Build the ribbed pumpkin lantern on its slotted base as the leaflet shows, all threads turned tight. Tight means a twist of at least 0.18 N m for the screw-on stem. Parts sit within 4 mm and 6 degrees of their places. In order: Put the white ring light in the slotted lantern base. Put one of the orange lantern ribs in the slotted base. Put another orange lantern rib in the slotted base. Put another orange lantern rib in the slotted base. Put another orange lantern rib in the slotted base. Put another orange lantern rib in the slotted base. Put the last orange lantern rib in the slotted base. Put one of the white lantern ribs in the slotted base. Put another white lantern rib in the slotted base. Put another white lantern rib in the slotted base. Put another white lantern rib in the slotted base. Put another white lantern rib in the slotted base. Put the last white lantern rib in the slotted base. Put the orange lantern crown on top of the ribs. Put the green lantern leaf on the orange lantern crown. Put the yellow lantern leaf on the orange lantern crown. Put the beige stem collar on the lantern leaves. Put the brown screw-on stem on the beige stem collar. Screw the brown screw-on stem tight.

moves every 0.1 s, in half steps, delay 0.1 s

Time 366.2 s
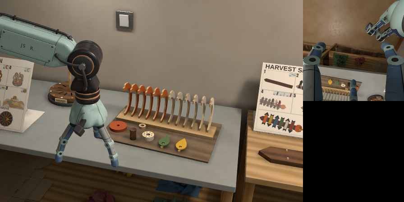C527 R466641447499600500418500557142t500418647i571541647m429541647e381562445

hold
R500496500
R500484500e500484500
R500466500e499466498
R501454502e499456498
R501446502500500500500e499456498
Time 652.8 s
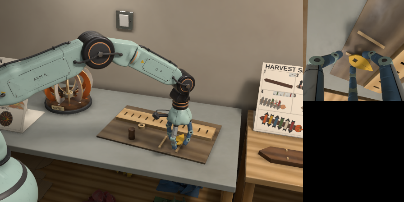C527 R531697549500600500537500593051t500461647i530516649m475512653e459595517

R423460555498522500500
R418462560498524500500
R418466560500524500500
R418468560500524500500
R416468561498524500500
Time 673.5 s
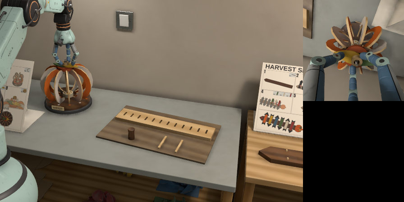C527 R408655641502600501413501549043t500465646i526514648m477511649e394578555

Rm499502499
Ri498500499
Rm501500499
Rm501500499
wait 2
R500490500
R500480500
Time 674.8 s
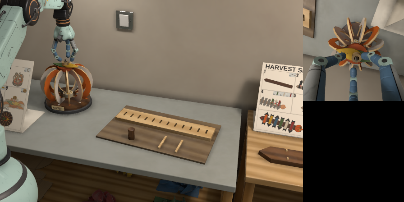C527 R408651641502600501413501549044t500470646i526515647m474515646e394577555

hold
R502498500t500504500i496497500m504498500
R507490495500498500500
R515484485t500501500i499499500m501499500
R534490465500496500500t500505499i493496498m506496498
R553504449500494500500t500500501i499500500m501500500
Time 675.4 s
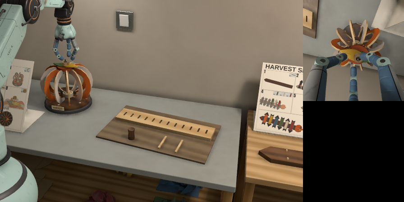C527 R410649638502600501412501548038t500473646i523513647m477513646e394575553

R567516436500492500500t500506498i492495497m508496497
R574522431498490500500t500499501i502501501m499501501
R574526429498490500500t500499500
R574528429498490500500
R576528427500490498500
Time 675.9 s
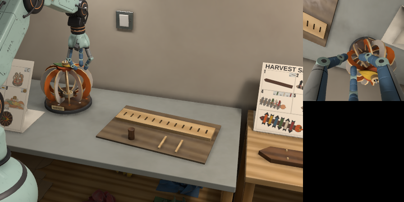C527 R429654620501600501408501540033t500475646i521512646m479512646e401563543

R572528429500490498500
R574530429498490500500
R576530429498490500500
R576532429500490500500
R572530429500492500500
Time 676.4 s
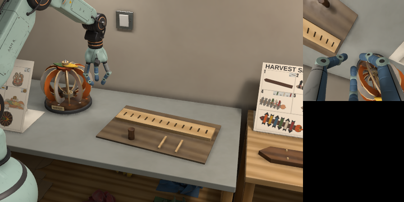C527 R450662601501600501405500531034t500475646i522513647m478513646e410558534

R572530429498492498500
R574532431498490498500
R574534429500490500500
R574536429500490500500
R571538432498490498500
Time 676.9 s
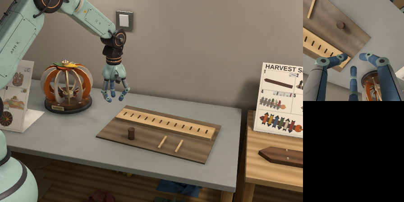C527 R469671581500600501403500522034t500475646i522513647m478513646e420558528

R567542434498492498500
R559544444500494500500
R545544457500494500500
R528540474
R510528490
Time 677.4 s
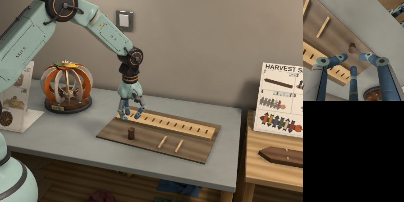C527 R485683566500600500401499515034t500475646i522513647m478513646e432563525

R504518497
R502510500
R500506500
hold
R500502500
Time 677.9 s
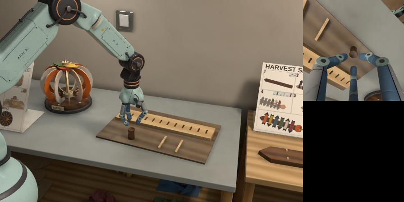C527 R485687565500600500401500515034t500475646i522513647m478513646e434566525

R500502500
hold
hold
hold
R500518500500498500500
R500536500
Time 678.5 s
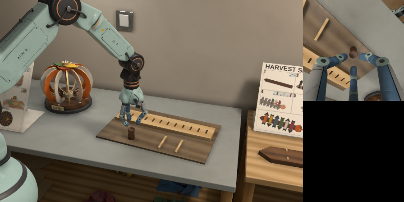C527 R485687565500600500401500515034t500475646i522513647m478513646e434566525

R500544502
R500542502
R500538500
R500528500
R500514500
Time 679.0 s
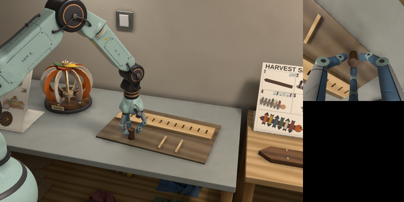C527 R485698565500600500401500515034t500475646i522513647m478513646e437572528

hold
hold
hold
R500502500t500511500i490494500m510494500
Rt500504499i494497498m505497498
R500502500t500503500i496498500m503498500
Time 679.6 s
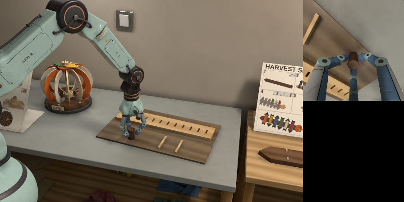C527 R485699566500600500401500515025t500480647i518510647m482511647e438573529

Rt500502499i497498498m503498499
Rt500510497i487493495m512493495
R500498500t500517493i479488488m521488489
R500492500t500519491i476486485m523487485
R500484500
